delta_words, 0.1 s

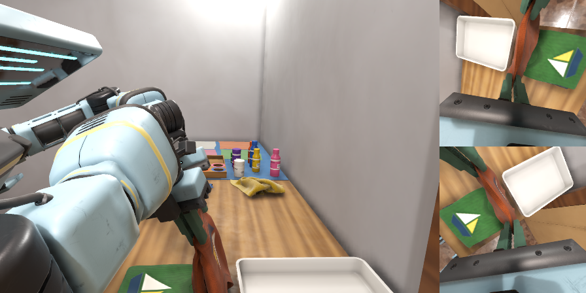R -35 266 467, 40 90 20, 90 -34 -27, 7. L -38 269 591, 41 90 -17, -91 41 -4, 6. Base. Camera 455, 0 22 98, 100 -2 0

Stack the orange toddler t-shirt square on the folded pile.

R left 21 down 16 near 1 tipnear 1 ccw 2 tipright 2 close 1 L left 21 down 15 tipright 1 close 6 B500500500
